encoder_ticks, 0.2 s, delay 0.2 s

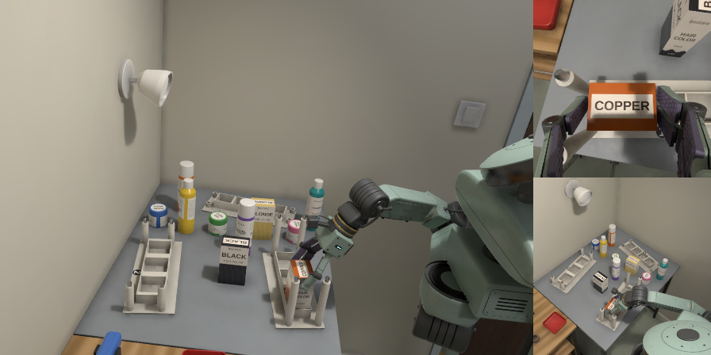R joints 113 95 -51 142 -69 82 27, 521 -145 114, 50 7 -87, 15 -99 0, 83. Torso joints 522. Base. Camera 658 790 800, -2 -90 -43, -99 -3 11
3329,3126,1466,3662,1263,2980,2356,83,522,0,0,2048

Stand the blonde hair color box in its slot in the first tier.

3305,3174,1531,3518,1332,3049,2284,76,522,0,0,2048
